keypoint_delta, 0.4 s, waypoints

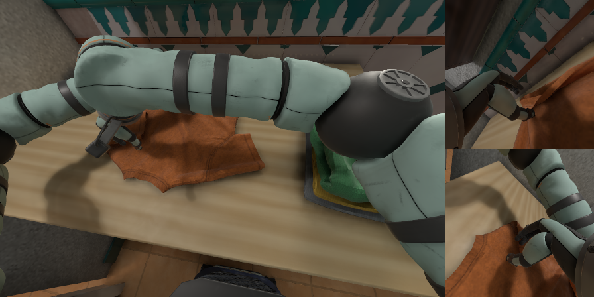R -230 285 211, 0 100 0, -90 0 44, 30, tips 13 18 104, 18 60 105, 3 61 105. L -203 289 505, -6 83 55, 12 55 -82, 45, tips 12 -10 105, 18 -68 105, 4 -68 105. Base. Head 10 33. Camera 1124, -6 83 55, 100 7 0

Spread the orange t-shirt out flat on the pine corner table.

R487525492498500506503500495t500500500i500500500m500500500 L503508499496500501492492506t500500500i500500500m500500500 B500500500
